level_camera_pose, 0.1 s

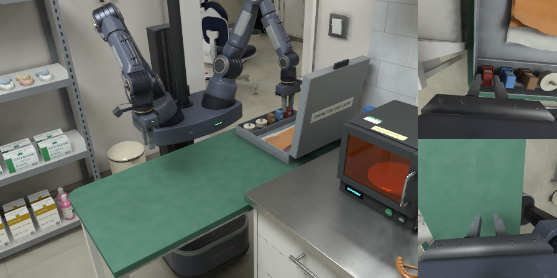R -248 644 1162, 0 100 0, -54 0 84, 27. L 312 746 1606, 1 100 -1, -83 0 -56, 27. Base. Camera 804, -3 48 88, 100 6 0
R438661541500600500446500584027 L578686652501600499417500444027 B500500500

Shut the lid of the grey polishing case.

L578683651
